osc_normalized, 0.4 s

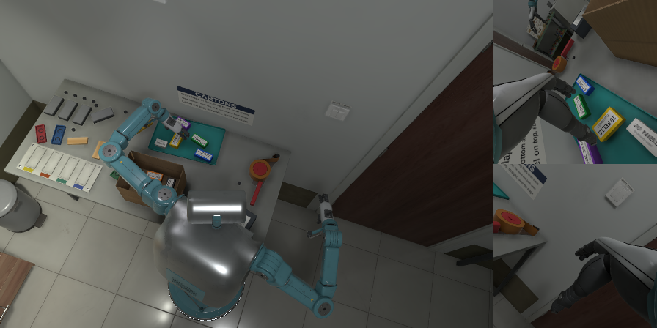R 460 -329 192, 31 14 -94, 85 39 34, 96, tips 15 -12 123, 21 106 124, 4 106 126. L 448 457 149, 18 7 -98, -9 99 6, 93, tips 15 7 125, 21 -100 126, 5 -101 126. Base. Camera -189 -176 1758, 38 14 -91, 51 -86 8

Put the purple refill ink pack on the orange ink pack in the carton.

[0.000, 0.000, 0.000, 0.000, 0.000, 0.000, -1.00, 0.000, 0.000, 0.000, 0.000, 0.000, 0.000, 0.000, 0.000, 0.000, 0.456, 0.209, -0.308, 0.077, -0.053, -0.122, -0.94, 0.000, 0.000, 0.000, 0.000, 0.000, 0.000, 0.000, 0.000, 0.000, 0.000, 0.000, 0.000]
